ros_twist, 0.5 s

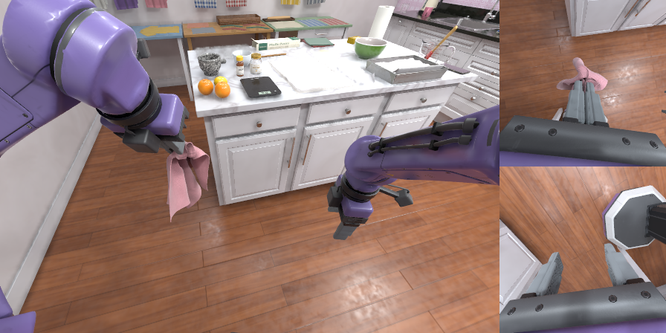R 417 -188 928, 0 1 -100, -100 1 0, 66. L 413 171 1149, 47 0 -88, 0 -100 0, 5. Base. Head 5 45. Camera 131 8 1389, 70 6 -71, 9 -100 0

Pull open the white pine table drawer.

right_twist: {linear: {x: 0.000, y: 0.000, z: 0.000}, angular: {x: 0.00, y: 0.00, z: 0.00}}
right_gripper: {position: 0.066}
left_twist: {linear: {x: 0.000, y: 0.000, z: 0.000}, angular: {x: 0.00, y: 0.00, z: 0.00}}
left_gripper: {position: 0.007}
cmd_vel: {linear: {x: 0.000, y: 0.000}, angular: {z: -0.022}}
head: {pan: 0.00, tilt: 0.00}
